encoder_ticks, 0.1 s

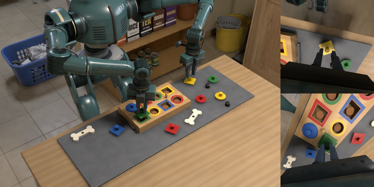R joints 100 25 -106 90 -80 79 -76, 486 -88 87, -1 0 -100, 66 75 0, 15. L joints 100 62 -109 118 89 -79 55, 394 262 58, 0 0 -100, 1 100 0, 27. Torso joints 398. Base. Camera 1353 -683 1073, -63 43 -65, 57 82 -2
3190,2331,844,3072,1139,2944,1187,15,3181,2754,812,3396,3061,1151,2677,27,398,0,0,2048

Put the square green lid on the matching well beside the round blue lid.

3182,2330,841,3071,1132,2937,1188,8,3177,2753,810,3394,3057,1155,2683,27,398,0,0,2048
